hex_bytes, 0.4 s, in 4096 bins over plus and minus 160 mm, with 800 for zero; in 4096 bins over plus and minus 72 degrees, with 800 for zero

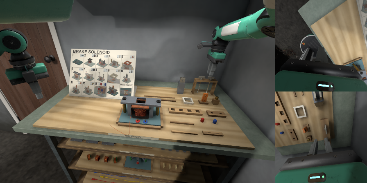R 426 273 689, -1 100 0, 12 0 99, 24. L -400 271 432, 0 100 1, 75 -1 66, 0. Base. Camera 448, 0 50 86, 100 0 0

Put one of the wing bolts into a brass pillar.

6BF909897800800800C8D802804801800800800FFF800800800
